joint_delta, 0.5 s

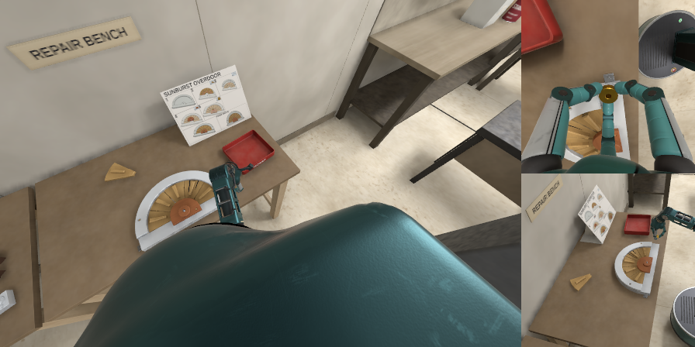R joints 20 9 90 -17 -63 -152, 463 -168 922, 0 1 -100, -71 70 1, 23, tips 0 -19 152, 17 10 151, -18 10 152. Torso joints 842. Base. Head -37 61. Camera 82 -40 1719, 39 -30 -87, -60 -80 0

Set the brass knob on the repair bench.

R598542356478604527486t500525486i468484478m532482476 B500500500
